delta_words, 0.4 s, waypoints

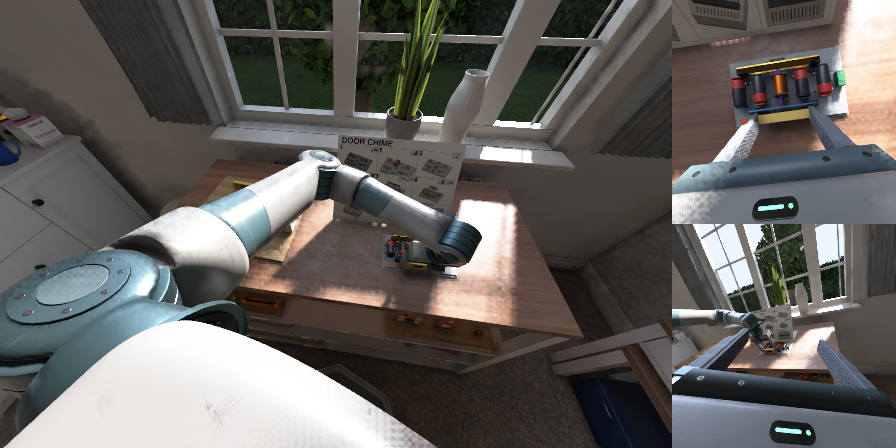R 498 338 -99, -17 7 98, 91 38 13, 128. L 255 611 357, 5 93 35, 99 0 -13, 89. Base. Head 30 50. Camera 652, 0 76 65, 100 0 0

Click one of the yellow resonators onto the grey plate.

R right 0 tipaway 0 L left 1 down 4 close 10 B500500500 E500500
